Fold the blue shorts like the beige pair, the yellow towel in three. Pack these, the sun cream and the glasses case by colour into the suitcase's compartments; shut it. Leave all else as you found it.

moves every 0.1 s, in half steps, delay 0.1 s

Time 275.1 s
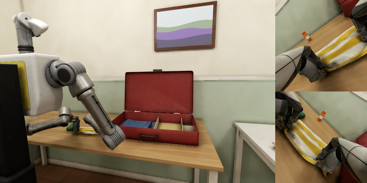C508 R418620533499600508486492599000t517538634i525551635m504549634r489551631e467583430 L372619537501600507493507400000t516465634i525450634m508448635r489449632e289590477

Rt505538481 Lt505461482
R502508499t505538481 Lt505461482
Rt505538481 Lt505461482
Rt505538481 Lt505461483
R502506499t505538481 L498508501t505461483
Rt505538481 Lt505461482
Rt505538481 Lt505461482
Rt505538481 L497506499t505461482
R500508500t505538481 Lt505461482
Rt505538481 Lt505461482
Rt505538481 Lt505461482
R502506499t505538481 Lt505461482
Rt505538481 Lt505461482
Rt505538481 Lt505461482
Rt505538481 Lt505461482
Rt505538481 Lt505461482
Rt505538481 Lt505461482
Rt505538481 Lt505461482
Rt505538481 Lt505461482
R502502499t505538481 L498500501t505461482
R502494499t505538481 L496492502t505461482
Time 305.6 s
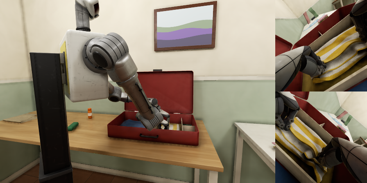C508 R546618510503600500600496492000t519551632i527556636m505546631r489551631e515556424 L558618557504600499403504525000t519449632i526444636m506457630r489449631e452543541

R496498497t503529483 L498502496t504470483
R493500499t503529483 L493502499t504470483
R488500499t503529483 L488502499t504470483
R487500500t503529483 L487502500t504470483
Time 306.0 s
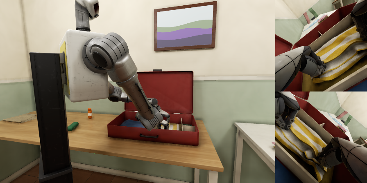C508 R545618510503600500600496492000t519552632i527556636m505546631r489551631e515556424 L558618557504600499403504525000t519449632i526444636m506457630r489449631e452543541

R485498501t503529483 L485502501t504470483
R487498500t503529483 L485502501t504470483
R487500500t503529483 L486502503t504470483
R487500500t503529483 L487502502t504470483
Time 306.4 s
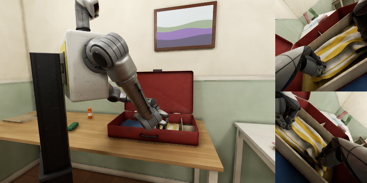C508 R543618511504600500600496492000t519552632i527556636m505546631r489551631e513556425 L556618558504600499403504525000t519449632i526444636m506457630r489449631e450544542

R487500500t503529483 L487502500t504470483
R485500501t503529483 L487502500t504470483
R487500500t503529483 L487502500t503470483
R491500500t503529483 Lt503470483
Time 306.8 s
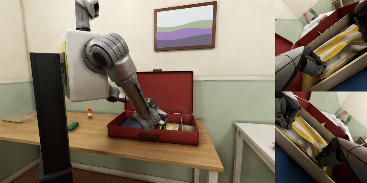C508 R540618511504600500600496492000t519552632i527556636m505546631r489551631e512557425 L554618558504600499403504525000t519449632i526444636m506457630r489449631e448544542

Rt503529483 Lt503470483
Rt503529483 Lt503470483
Rt503529483 Lt503470483
Rt503529483 Lt504470483
Rt503529483 L495502498t504470483
Rt503529483 Lt504470483
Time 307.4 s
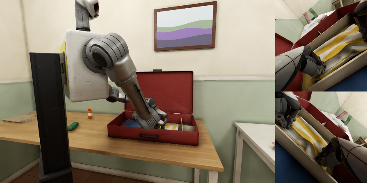C508 R539618512504600500600496492000t519552632i527556636m505546631r489551631e511557426 L553618558504600499403504525000t519449632i526444636m506457630r489449631e447544543

R499498498t503529483 Lt503470483
R499492498t503529483 L497494499t503470483
R501482497t503529483e519492502 L497484499501500502500t503470483
R501472497t503529483e532484502 L499474498t504470483
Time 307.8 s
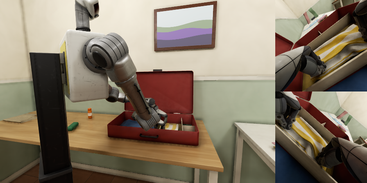C508 R539617512503600500600497492000t519552632i527556636m505546631r489551631e511557426 L553618559504600499403504525000t519449632i526444636m506457630r489449631e447544543

R501466497t503529483e538480504 L500466496501502502500t504470483
R501462497t503529483e536478504 L502460495t504470483
R501458497t503529483e527482504 L500458496t504470483
R501454497t501512494i496487494m501504501r500504500e520486504 L499454498t504470483
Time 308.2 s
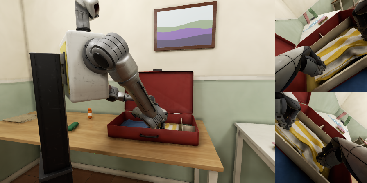C508 R540611512504600500600496492000t519552632i527556636m505546631r489551631e518554425 L553611558503600500403503526000t519449632i526444636m506457630r489449631e445543545

R499452498t501512494e513488504 L496450497t499500500i498505498m500490504r500496500
R501448497t501512494m500503501 L499446498t499500500
R500446496t503514493m500501501 L497446499t500498499i497506497
R502446495t501505497i497491497m500503502 L496446497500498500500t502491496i497510496m500495502
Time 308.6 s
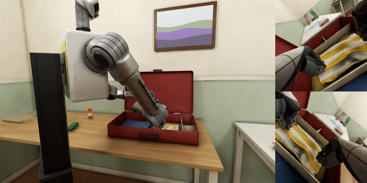C508 R540602512504600500600496492000t519552632i527557636m506548631r489555631e521552425 L553602559503600500403503525000t519450633i527442637m506454631r489446631e443541548

R504446494500498500500t499496500i498496499m500505503 L494446496t501494497i498509497m500496502
R503448492501494497500t499495501i498497499 L494446496499496498500t500502500i499505498m500494503
R504448489500490496500e526486494 L491448496498494496500t499504500
R504450487499488494500m500505503e530484492 L488450495497492495500i499504499
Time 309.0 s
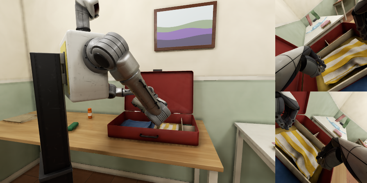C508 R540591511504600500600496494000t518549632i527557636m506549632r489555631e524550425 L552592559504600500403504524000t519450632i527442637m506452632r489445631e440538551

R505452484499488494500t500497500e529486490 L488452495499492494500
R505456484499488494500m500505503e525488487 L488454495499492494500i499503499
R505458484499488494500 L488458495499492494500
R504464485499488494500 L488464495499492494500
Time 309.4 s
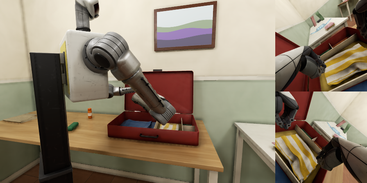C508 R542580508509600501600491503000t518548631i526557636m506550633r489555631e530548422 L550581558508600499402509517000t518452632i526443636m506451632r489445631e435538553

R504468487500488496500i500498500 L489468496499494494500
R504472487500490496500 L489472496498494496500
R504478487500492496500 L491476496498494496500
R502488490i499498499
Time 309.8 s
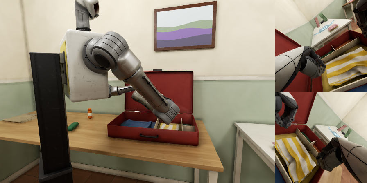C508 R543574506513599501599487511000t518546632i527556636m506553635r489555631e534546419 L548575558512599499402512512000t518452632i526443636m506450633r489445631e431538554

R500494496 L498494496m500496502
hold
hold
R507498487505498502500t500500501r500501500 L493498486t500502501i499502500m500496502r500499500
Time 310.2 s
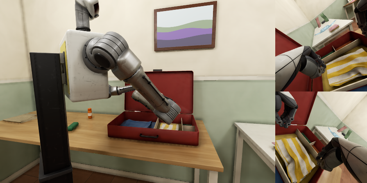C508 R543573505513599501598487512000t518545632i526556636m506553635r489555631e535546418 L548574558513599498402513511000t518452632i526443636m506448634r489445631e430539554

R517498476513498503500t498490503i502509502m501510502r500511502 L486496476500502500500t498514503i501490503m500488504r500488503
R524496463516498505500t495471503i502531504m501532504r500524503e523508444 L479496466501502502500t494535503i502470503m501469504r500470503
R529496459520498508500t493460501i503541501m501542501r500535501e525508434 L475496459501502502500t492546500i503456500m500454500r500460501
R533498454522496509500t495468499i499527499m500531498e524510419 L470498454501504502500t494536498i499467498m500464498
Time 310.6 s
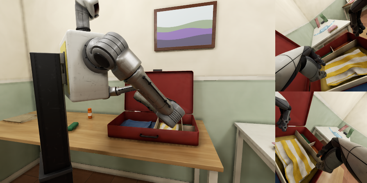C508 R547573501511599510598488513032t515527635i528577640m507575639r489573634e537547411 L544574553512599499402513512034t514475635i527425640m506426638r489424634e428540554

R538498452526496507500i497515496m500516497e521512407 L465500453501504502500i498479497
R542496445529496508500i497506497r500510498e515510396 L462498447501504502500t499506499i498486497m500493499r500490498
R545496442530496510500i498506496e511506387 L461498444500504504500i499488497
R547496438530496512500t500501500i499503498e506502383 L461496439500504504500i500491497
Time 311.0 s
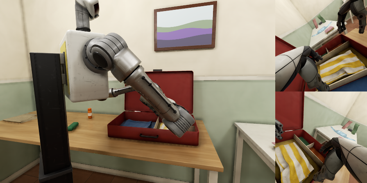C508 R554573492504596528599492514078t511503634i525596637m507598636r489596632e541550392 L537574543512599499402512515089t510502633i525399638m506397636r489399632e422543552

R547498438532496511500t500501500e501498381 L461498439499504503500
R546498439532496511500e494496385 L459498440499504503500t500499501i500496498
R544496440531496509500e487492390 L461498444500504504500i500496498
R544498445530496510500e484490401 L462498445500504504500i500496498
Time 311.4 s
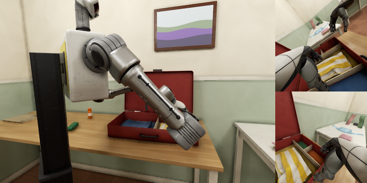C508 R562572482497589546599495515079t511504634i525599635m507599636r489599631e541549368 L530573533510599499402510517090t510502633i525397637m506396636r488396632e416546550

R541498448527498509500e482488411 L463498449i500495498
R537498453524498508500e483488426 L468498454501504502500i500495498
R530498458523498506500e482490437 L471498461501504502500i500495498
R526500467519498506500 L477500467i501495498
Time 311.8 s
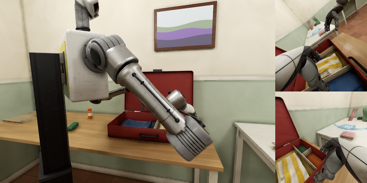C508 R571571471490577563598499518079t511504634i525599635m507599636r489599631e538547350 L522573522508600499402508520089t510502634i524397637m506396636r488396632e412548548

R521500474515498504500 L480500474499502503500i501495498
R511500486 L487498484i501495498
R504498494504500500500 Li500495498
Li500495498
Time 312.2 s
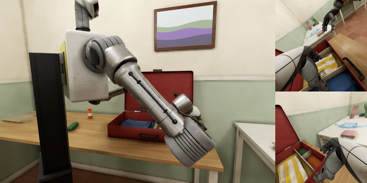C508 R575571467487571569598499519079t511504634i525599635m507599636r489599631e535545341 L519573517507600499402507521089t510502634i525397637m506396636r488396632e410550547

Li500495498
Li500495498
Li500495498
R496498500 L498500501i501496498
Li501496498
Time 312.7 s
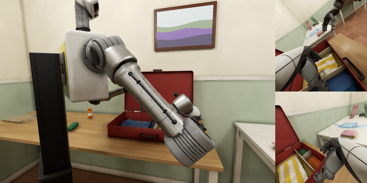C508 R575571467487570570598499519079t511504634i525599635m507599636r489599631e534545341 L519573517507600499402507521089t510502634i524397637m506396636r488396632e410550547

Li501496498
Li500495498
R497500499 Li500495498
Li500495498
Li500495498
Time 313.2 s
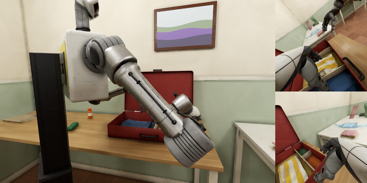C508 R575571467487570570598499519079t511504634i525599635m507599636r489599631e534546341 L519573517507600499402507521089t510501634i525397637m506396636r488396632e410550547

Li500495498 B499504505
Li501495498 B497511514
L495498503i501495498 B494520526
Li501495498 B491528537
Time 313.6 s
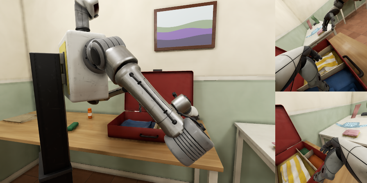C508 R572572472485570570598500521079t511504634i525599635m507599636r489599631e534546344 L515573521506600499402506519089t510501634i525397637m506396636r488396632e407550548

Li500495498 B488537547
Li500495498 B486544557
Li500495498 B484550565
Li500496498 B481554572
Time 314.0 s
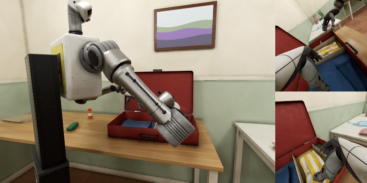C508 R553571498477570567594499533079t511504634i525599635m507599636r489599631e531546368 L490573540507600500400507507089t510501634i525397637m506396636r488396632e378549553

Li500496498 B479559577
L496498497i501496498 B478562582
Li501495498 B478563583
Li501495498 B477563584
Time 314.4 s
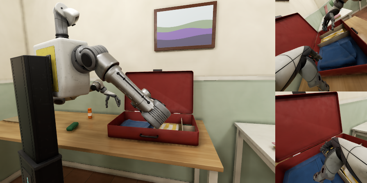C508 R513571538463570561585500552079t511504634i525599635m507599636r489599631e520546406 L443573566506600501401507485089t510501634i524397638m506396636r488396632e331550554

Li500495498 B478563583
Li500495498 B479561580
Li500495498 B480557575
Li500495498 B482552570
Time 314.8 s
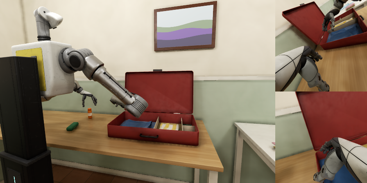C508 R461571571450571550571499571079t511504634i525599635m507599636r489599631e498546444 L386573581506600503408507463089t510501634i525397637m506396636r488396632e280550544

Li501495498 B484546561
Li501495498 B487540552
Li501495498 B490533542
Li500495498 B493524532
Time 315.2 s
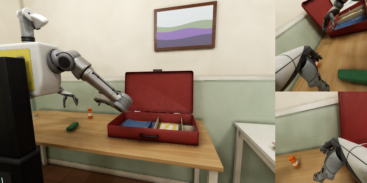C508 R416571587442571541557499582079t511504634i525599635m507599636r489599631e476546469 L341573584506600504416507447089t510501634i525397637m506396636r488396632e243550528

Li500495498 B495515521
Li500495498 B498507509
Li500496498
Li500496498
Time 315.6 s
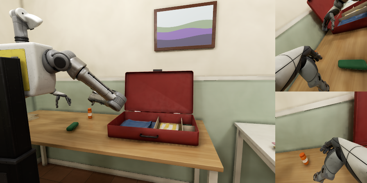C508 R399571591439571537551499586079t511504634i525599635m507599636r489599631e467546477 L324573582506600504419507441089t510501634i525397637m506396636r488396632e231550521

Li501495498
Li501495498
Li501495498
Li500495498
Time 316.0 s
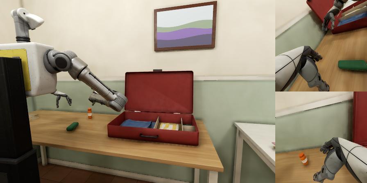C508 R400571591439570537551499586079t511504634i525599635m507599636r489599631e467546477 L325573583505600504419507441089t510501634i525397637m506396636r488396632e231550521

Li500495498
Li500495498
Li500495498
Li500495498
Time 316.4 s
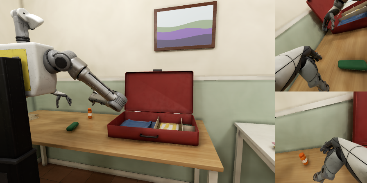C508 R400571591439570537551499586079t511504634i525599635m507599636r489599631e467546477 L325573583505600504419507441089t510501634i525397637m506396636r488396632e231550521

Li501496498
Li501496498
Li501496498
Li500495498
Li500495498
Li500495498
Li500495498
Li500495498
Li501495498
Li501495498
Li501495498
Li500495498
Li500495498
Li500495498
Li500495498
Li500496498
Li501496498
Li501496498
Li501495498
Li500495498
Li500495498
Li500495498
Li500495498
Li500495498
Li501495498
Li501495498
Li501495498
Li500495498
Li500495498
R498500501 L501500497500502500500i500493498m501501499r500502500
R497506508502500504500 L508502494498506501500t500498500i500497498m501503500
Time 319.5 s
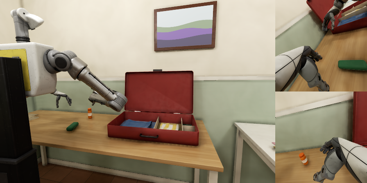C508 R400571591439570537551499586079t511504634i525599635m507599636r489599631e467546477 L325573583505600504419507441089t510501634i525397637m506396636r488396632e231550521

R496510515503498505500 L516504492496512502500i500501498
R498516523504498507500 L523506488496516500500t500501500i500500499m500501500
R496518529504498507500 L527510487496518500500t500490501i500499500m500503500
R491522531504500509500 L529514486494522501500t500500499i500496499m500500499
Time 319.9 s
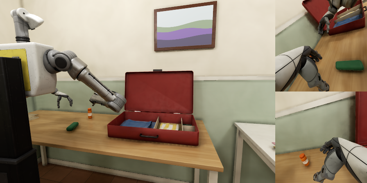C508 R400574595436567537550500586079t511504634i525599635m507599636r489599631e465547478 L329575581505600501414505449087t510501634i525396636m507399636r489398632e232549523

R488524535507500510500 L530516485494524501500t500500499i500501499
R486526538507498510500 L532520484493524499500i500502499m500499500
R487528540507498510500 L534522483493524499500i500504498
R485530541505498511500 L534526483494524501500t500489501i500500501m500503501
